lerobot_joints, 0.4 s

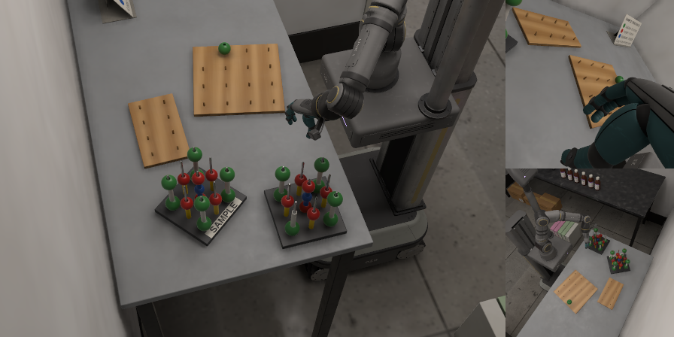R joints -79 10 -29 111 -29 78 124, 340 199 186, 0 1 -100, 45 -89 -1, 47, tips 13 10 105, 18 69 105, 3 69 105. Torso joints 575. Base. Camera 718 1083 1484, -15 -52 -84, -96 27 1
{"j1.pos": -78.8, "j2.pos": 9.7, "j3.pos": -28.6, "j4.pos": 111.0, "j5.pos": -29.4, "j6.pos": 77.7, "j7.pos": 124.0, "grip.pos": 58, "thumb_x.pos": 12.9, "thumb_y.pos": 10.0, "thumb_z.pos": 104.6, "index_x.pos": 17.9, "index_y.pos": 69.1, "index_z.pos": 105.4, "middle_x.pos": 3.2, "middle_y.pos": 69.1, "middle_z.pos": 105.4, "t1.pos": 574.7, "forward.pos": 0.0, "left.pos": 0.0, "turn_left.pos": 0.0}

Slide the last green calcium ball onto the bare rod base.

{"j1.pos": -70.4, "j2.pos": -0.4, "j3.pos": -35.1, "j4.pos": 125.5, "j5.pos": -37.8, "j6.pos": 70.8, "j7.pos": 123.9, "grip.pos": 59, "thumb_x.pos": 13.0, "thumb_y.pos": 9.7, "thumb_z.pos": 104.6, "index_x.pos": 17.9, "index_y.pos": 69.4, "index_z.pos": 105.4, "middle_x.pos": 3.3, "middle_y.pos": 68.9, "middle_z.pos": 105.4, "t1.pos": 574.6, "forward.pos": 0.0, "left.pos": 0.2, "turn_left.pos": 0.0}
